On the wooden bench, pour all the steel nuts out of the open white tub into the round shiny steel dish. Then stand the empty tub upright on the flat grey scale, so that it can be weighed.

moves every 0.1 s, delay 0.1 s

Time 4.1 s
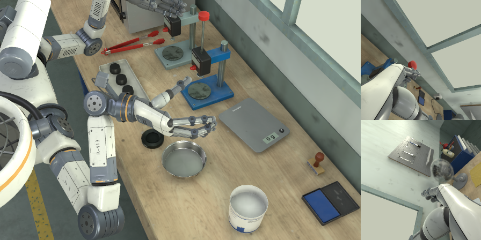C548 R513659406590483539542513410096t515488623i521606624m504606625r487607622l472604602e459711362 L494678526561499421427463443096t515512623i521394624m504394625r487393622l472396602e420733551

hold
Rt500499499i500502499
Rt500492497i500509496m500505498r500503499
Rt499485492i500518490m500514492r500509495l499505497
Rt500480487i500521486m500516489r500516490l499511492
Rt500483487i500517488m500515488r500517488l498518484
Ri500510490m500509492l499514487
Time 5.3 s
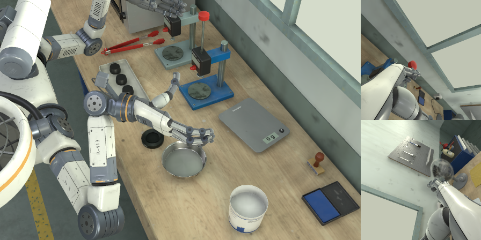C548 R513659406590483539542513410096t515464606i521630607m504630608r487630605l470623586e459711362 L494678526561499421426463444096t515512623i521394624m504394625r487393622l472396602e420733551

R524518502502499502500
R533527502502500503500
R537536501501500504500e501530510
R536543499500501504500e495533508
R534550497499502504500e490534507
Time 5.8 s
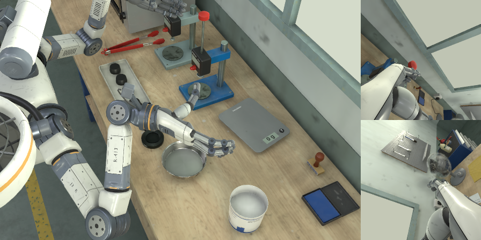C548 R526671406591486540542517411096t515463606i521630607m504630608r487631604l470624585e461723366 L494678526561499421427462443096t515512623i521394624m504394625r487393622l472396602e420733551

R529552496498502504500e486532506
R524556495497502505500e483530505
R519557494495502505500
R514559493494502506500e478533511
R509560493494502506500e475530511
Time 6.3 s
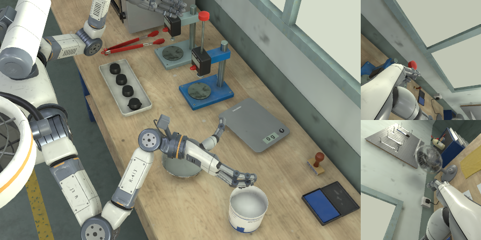C548 R541700404593496538538516409096t515464606i521630607m504630608r487631604l470624585e453740370 L494678526561499421426463443096t515512623i521394624m504394625r487393622l472396602e420733551

R504558493493501506500e473521504
R500559492492501507500e472515500
R496558491492500507500e472511499
R492556492492499507500e471509499
R490548493493499506500e475506499
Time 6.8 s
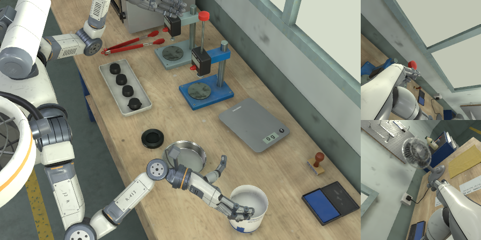C548 R543733400593512536535507407096t515464606i521630607m504630608r487631604l470624585e438752372 L494678526561499421426463444096t515512623i521394624m504394625r487393622l472396602e420733551

R489541494494499506500e478506502
R491532496495499505500e481510508
R493521497496500503500e487509508
R496512498498500502500e493504504
R498505499
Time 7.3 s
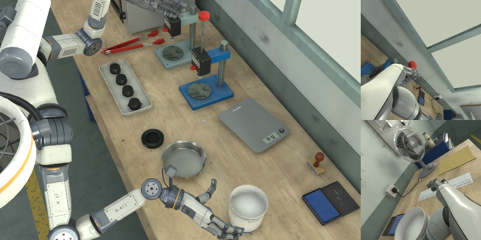C548 R538754397591524535536500407096t515464606i521630607m504630608r487631604l470624585e426756374 L494678526561499421426463444096t515512623i521394624m504394625r487393622l472396602e420733551

hold
R500500500
Rt500501501i500498501m500499501r500499501l500499501
R502503502t500505505i500495505m500495505r500495504l502495506
R506507503
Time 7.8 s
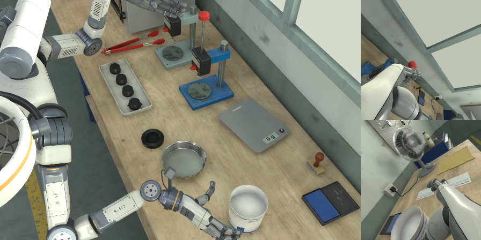C548 R537755397590525535536500407096t515464607i521629608m504630608r487630605l470622587e425756375 L494678526561499421426463444096t515512623i521394624m504394625r487393622l472396602e420733551

R510514506t500504504i500495504m500495504r500495504l501495505
R514519509t500503503i500493505m500495504r500496504l501495505
R517522510t500503502i500493505m500495504r500496504e514509515
R520522510t500503502m500495504r500496504l500496504
R519519509t500503502i500495504m500495504r500495504l500495504
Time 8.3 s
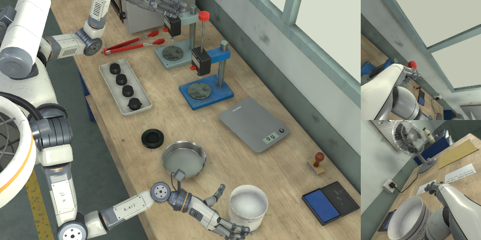C548 R545764401590525535536500407096t515470613i521619616m504621616r487623612l472615595e430760381 L494678526561499421427463443096t515512623i521394624m504394625r487393622l472396602e420733551

R517515508t500503502i500495504m500495504r500494504l500495504
R514510507t500503502i500494504m500495504r500494504l500496503
R510507505t500504502i500492504m500494503r500494504l500496503
R506504502t500505503i500492504m500494503r500494503l500493505
Rt500505503i500497502m500494503r500494503
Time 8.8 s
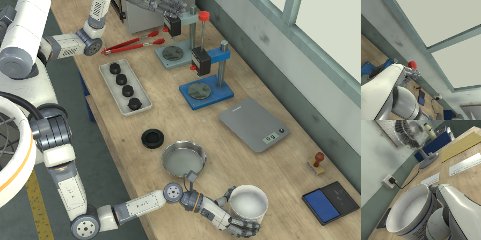C548 R552771404590525535536500407096t515476616i521611621m504613621r488614618l472608600e437764388 L494678526561499421427463443096t515512623i521394624m504394625r487393622l472396602e420733551

Rt500505503i500499500m500495503r500494503l500495503
R500500502t500504502m500495502
Rt500505503i500498500m500495501r500496502
Rt500505503m500495501r500496501
Rt501500500m500494501r500496500l500503498
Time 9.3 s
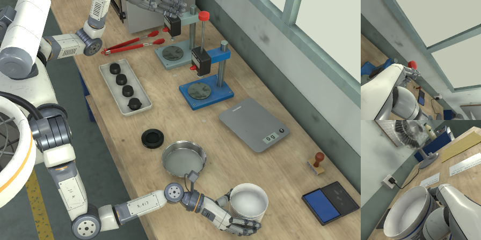C548 R553771404590525535536500407096t515481620i521609623m504605625r488607621l472602604e438764389 L494678526561499421426463443096t515512623i521394624m504394625r487393622l472396602e420733551

Rm500494500r500495500
Rt501501500r500495500l500503498
Rm500496500r500495500l500503498
Rt500510503i500493503m500499500
Rt500524506i500486505m500495501
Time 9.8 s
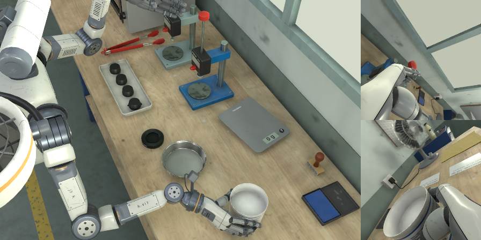C548 R553771404590525535536500407096t515481620i521609623m504599625r488599622l472606601e438764389 L494678526561499421426463443096t515512623i521394624m504394625r487393622l472396602e420733551

Rt501536505i499479505m500491500l500499500
Rt501536504i499479505m500488500r500494501
Rm500487500r500493501
R501496500t501533503
R501488500e504495492
R499475500500499500500
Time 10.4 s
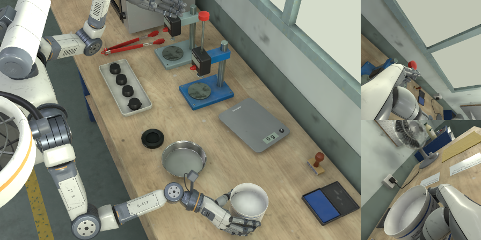C548 R553771405590525535536500407096t515487622i521606624m504600625r487598622l472605601e438764389 L494678526561499421426463444096t515512623i521394624m504394625r487393622l472396602e420733551

R496462502500497499500
R492460506496495497500
R488464511489494495500e497490484
R485473513486495493500t503530503i500477506m502484501e493494488
R484481514485495492500e490498493
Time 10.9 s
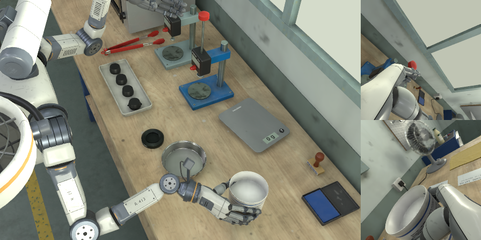C548 R550756407589526539542492410096t514488623i520608623m503602625r487600621l472605601e438759381 L494678526561499421427462444096t515512623i521394624m504394625r487393622l472396602e420733551

R483489514485495492500e488501497
R483492514485496492500e486503499
R482495515485496491500e485504501
R481497515485496491500e485503502
R481500516486497491500t501530503i500476506e485503502
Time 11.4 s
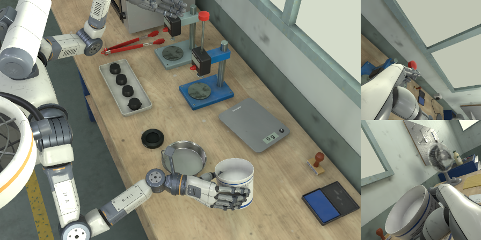C548 R541750415589523539545461420096t515488623i520610623m503602626r487600621l472605601e431760380 L494678526561499421427462444096t515512623i521394624m504394625r487393622l472396602e420733551

R481500516485497491500
R481500516485497491500
R481501515487497491500t500530503
R483501514488497492500
R486501511490498493500
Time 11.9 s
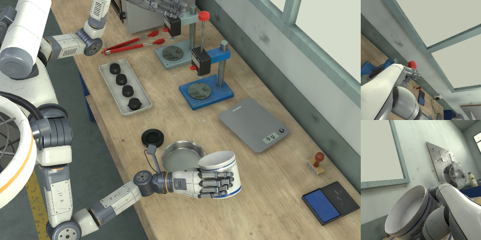C548 R530751424590519539541435436096t516487622i520610622m503601626r487599622l472605601e424761381 L494678526561499421426462444096t515512623i521394624m504394625r487393622l472396602e420733551

R489499509492498494500t498529503
R492499506494499496500
R494499504497499497500
hold
R499498500499500499500
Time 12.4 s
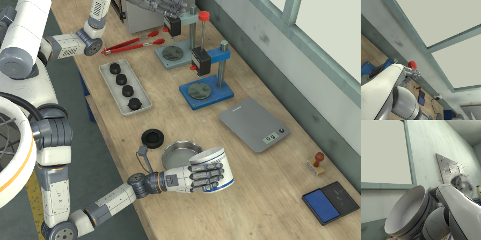C548 R525752428591517539537424446096t516487622i520610623m503601626r487599622l472605601e422760380 L494678526561499421427462444096t515512623i521394624m504394625r487393622l472396602e420733551

hold
hold
Rt497529503i501475506
hold
R499497500
hold
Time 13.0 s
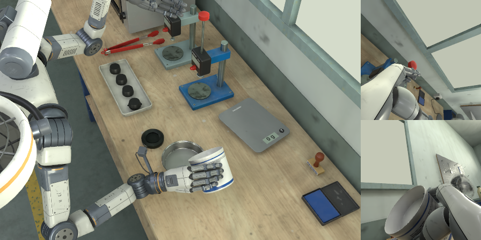C548 R525752428591516539537424447096t515487622i521609623m503601626r487599622l472605601e422760380 L494678526561499421427462443096t515512623i521394624m504394625r487393622l472396602e420733551

hold
R499497500499500499500t497528503i500475506m502486500
R499495500497500498500
R498493501494500496500
R497491502491499493500
